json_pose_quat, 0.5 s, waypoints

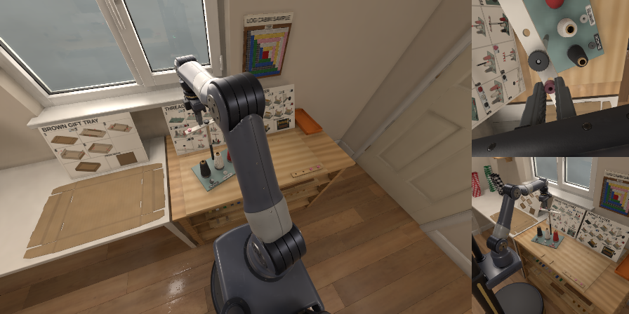R 609 112 1082, 1 0 -100, -98 -20 -1, 14. Base. Camera 14 131 1533, 60 -19 -78, -31 -95 0
{"arm": {"position": [0.609, 0.112, 1.082], "rotation": [0.002, -0.775, 0.633, -0.004], "gripper": 0.014}, "base": [0.000, 0.000, 0.000]}

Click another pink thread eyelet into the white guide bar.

{"arm": {"position": [0.609, 0.112, 1.075], "gripper": 0.007}}
